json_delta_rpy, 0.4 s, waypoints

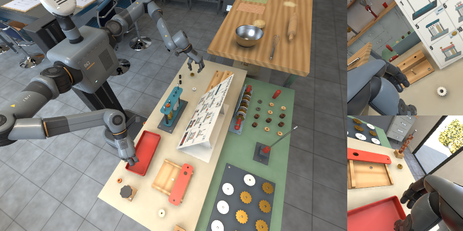R 506 -325 119, 0 0 -100, 66 -75 -1, 34, tips 17 21 124, 26 72 125, 6 72 125, -13 40 67. L 565 340 133, 0 0 -100, -99 -13 0, 37, tips 17 -20 124, 26 -74 124, 6 -74 124, -13 -41 67. Base. Camera 816 -445 857, -27 46 -85, 90 43 -5

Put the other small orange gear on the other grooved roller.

{"right": {"position": {"x": -45.9, "y": -122.0, "z": -70.6}, "rotation": {"roll": -0.2, "pitch": 0.1, "yaw": -19.2}, "thumb": {"thumb_x": 0.1, "thumb_y": -0.4, "thumb_z": 0.0}, "index": {"index_x": -0.1, "index_y": -0.3, "index_z": 0.3}, "middle": {"middle_x": 0.0, "middle_y": -0.4, "middle_z": -0.1}, "ring": {"ring_x": 0.0, "ring_y": -0.1, "ring_z": 0.4}}, "left": {"thumb": {"thumb_x": 0.0, "thumb_y": 0.3, "thumb_z": 0.0}, "index": {"index_x": -0.1, "index_y": 0.0, "index_z": -0.3}, "middle": {"middle_x": 0.0, "middle_y": 0.3, "middle_z": 0.1}, "ring": {"ring_x": 0.0, "ring_y": 0.0, "ring_z": 0.1}}, "base": {"forward": -0.1, "left": 0.0, "turn_left": 0.0}}
